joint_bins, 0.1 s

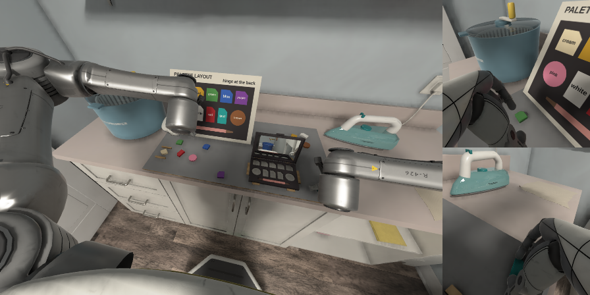R joints 61 69 -74 138 -141 107 -16, 473 -302 17, 42 12 -90, 25 -97 -1, 16, tips 16 28 122, 18 73 123, 7 47 78, -11 43 69. L joints 85 65 -79 126 -124 105 -19, 555 250 128, 45 -12 -88, -26 -97 0, 23, tips 15 -23 122, 17 -78 124, 7 -47 80, -11 -43 71. Torso joints 726. Base. Head 11 47. Camera 134 15 525, 67 13 -73, 19 -98 0

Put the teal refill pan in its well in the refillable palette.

129 129 129 128 129 128 128 3 128 128 128 128 128 128 128 128 128 128 128 126 128 128 128 128 128 128 128 58 128 128 128 128 128 128 128 128 128 128 128 128 128 128 128 128 128 128
